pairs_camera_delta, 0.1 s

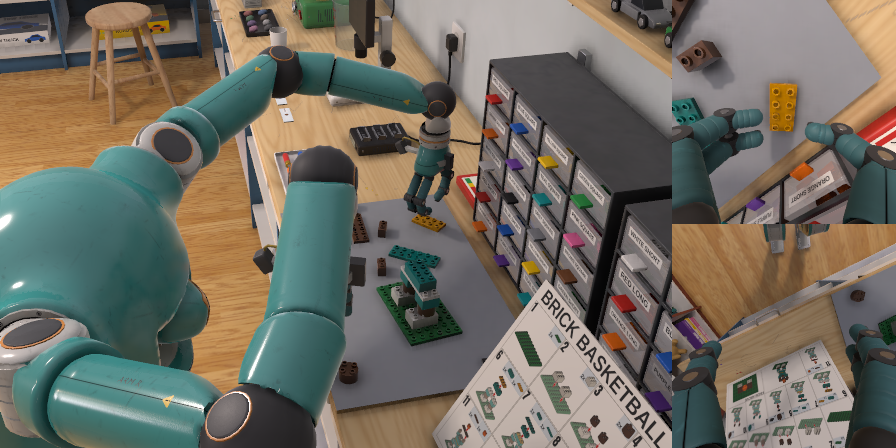R -11 146 985, 1 82 57, 18 -56 81, 126, tips 0 -75 146, 12 74 147, -12 74 147. L 191 -35 1646, 1 83 56, 62 -45 65, 38, tips 0 28 129, 12 -27 130, -12 -27 130. Base. Camera 955, -1 -82 -57

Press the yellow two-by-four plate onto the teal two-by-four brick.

R: position x=+0 y=+0 z=+0 | L: position x=+0 y=+1 z=+1 rotation rx=+0.1 ry=+0.0 rz=+0.0 grip=+1 thumb thumb_x=+0 thumb_y=+0 thumb_z=+0 index index_x=+0 index_y=+0 index_z=+0 middle middle_x=+0 middle_y=+0 middle_z=+0
